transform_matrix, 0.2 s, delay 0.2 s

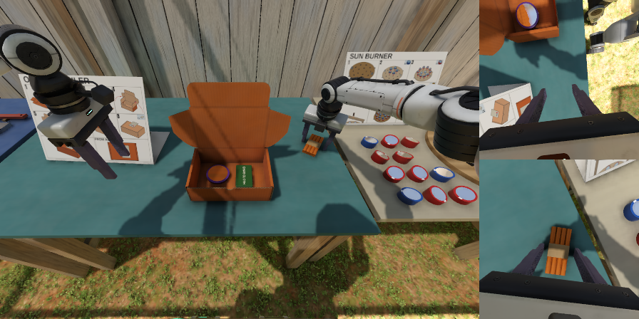R 682 -307 22, 22 -14 -97, -54 -84 0, 77. L 450 320 162, 0 0 -100, -100 0 0, 67. Base. Head 0 48. Camera 149 0 510, 67 0 -74, 0 -100 0
right matrix: 0.812 -0.542 0.216 0.682 -0.525 -0.840 -0.136 -0.307 0.255 -0.003 -0.967 0.022; gripper: 0.077
left matrix: 0.003 -1.000 -0.004 0.450 -1.000 -0.003 -0.001 0.320 0.001 0.004 -1.000 0.162; gripper: 0.067
base: 0.000 0.000 0.000
head: -0.001 0.838

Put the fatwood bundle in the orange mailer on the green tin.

right matrix: 0.807 -0.549 0.217 0.683 -0.529 -0.836 -0.146 -0.307 0.261 0.003 -0.965 0.018; gripper: 0.045
head: -0.002 0.836
